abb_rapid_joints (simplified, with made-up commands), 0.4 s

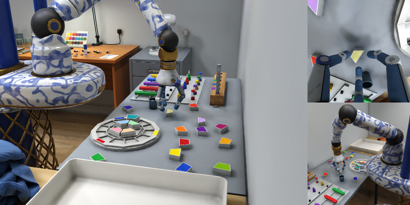R joints -56 58 -49 113 66 44 142, 462 124 822, 0 0 -100, -100 -7 0, 47, tips 0 -32 147, 27 16 146, -27 16 147. Torso joints 576. Base. Camera 695 -977 1253, -24 91 -35, 97 25 -1
MoveAbsJ [-55.9,57.8,-49.2,112.8,66.4,44.3,141.6], v10, fine, tool0;
g_MoveTo 47.0;
Set_thumb [0.0,-31.7,146.8];
Set_index [27.4,15.6,146.2];
Set_middle [-27.1,15.6,146.9];
Set_torso [575.6];
Set_base [0.0,0.0,0.0];

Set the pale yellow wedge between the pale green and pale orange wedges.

MoveAbsJ [-55.2,58.7,-47.8,112.4,67.3,43.3,139.6], v30, fine, tool0;
Set_thumb [0.0,-31.6,146.4];
Set_index [27.1,15.4,146.1];
Set_middle [-26.9,15.6,147.0];
